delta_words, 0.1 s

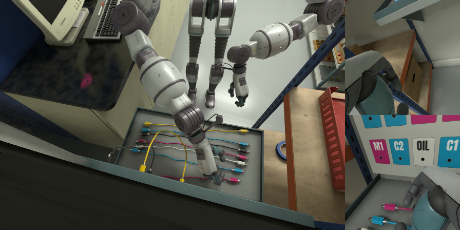R 146 700 122, 60 79 -12, -19 -1 -98, 22, tips 24 25 135, 26 81 135, 9 54 94. L 290 835 522, -1 100 0, -34 0 94, 17, tips 24 -32 133, 26 -84 135, 9 -54 93. Base. Camera 1539, -7 88 46, 100 7 0

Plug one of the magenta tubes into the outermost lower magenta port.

R left 6 down 9 near 16 tipnear 1 ccw 1 tipright 5 close 9t500509498i500497500m500500500 L right 0t500500500m500500500 B500500500
